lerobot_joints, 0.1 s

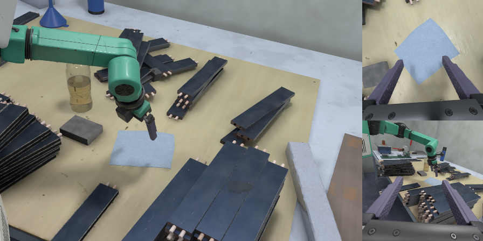R joints 35 60 -45 89 -27 79 -98, 411 -103 292, -16 98 -7, 99 17 4, 80. L joints 75 85 -86 97 -116 69 47, 448 441 109, 28 33 -90, 51 -85 -15, 80. Torso joints 778. Camera 183 -310 755, 36 70 -61, 91 -40 8
{"right_j1.pos": 34.8, "right_j2.pos": 60.3, "right_j3.pos": -45.3, "right_j4.pos": 89.3, "right_j5.pos": -27.0, "right_j6.pos": 78.9, "right_j7.pos": -98.3, "right_grip.pos": 100, "left_j1.pos": 75.3, "left_j2.pos": 85.5, "left_j3.pos": -85.5, "left_j4.pos": 96.9, "left_j5.pos": -116.2, "left_j6.pos": 68.9, "left_j7.pos": 47.1, "left_grip.pos": 100, "t1.pos": 778.0}

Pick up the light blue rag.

{"right_j1.pos": 34.8, "right_j2.pos": 60.3, "right_j3.pos": -45.3, "right_j4.pos": 89.3, "right_j5.pos": -27.0, "right_j6.pos": 78.9, "right_j7.pos": -98.3, "right_grip.pos": 100, "left_j1.pos": 71.4, "left_j2.pos": 80.5, "left_j3.pos": -86.6, "left_j4.pos": 87.5, "left_j5.pos": -113.9, "left_j6.pos": 64.7, "left_j7.pos": 61.0, "left_grip.pos": 100, "t1.pos": 777.9}
